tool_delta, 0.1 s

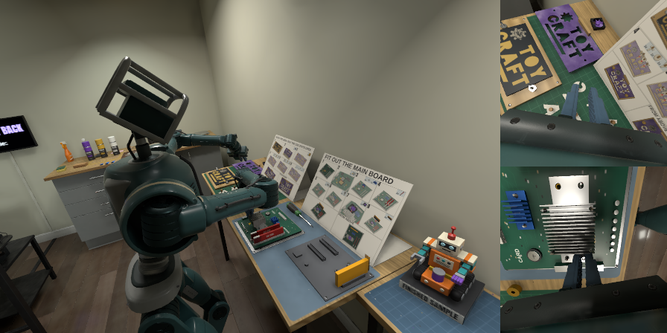R -80 601 925, 0 100 0, -84 0 -55, 8. L -102 456 1315, 21 75 63, 95 1 -31, 18. Base. Camera 643, -5 36 93, 99 13 0

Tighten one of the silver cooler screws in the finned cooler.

R499500498500500502492 L500500500 B500500500
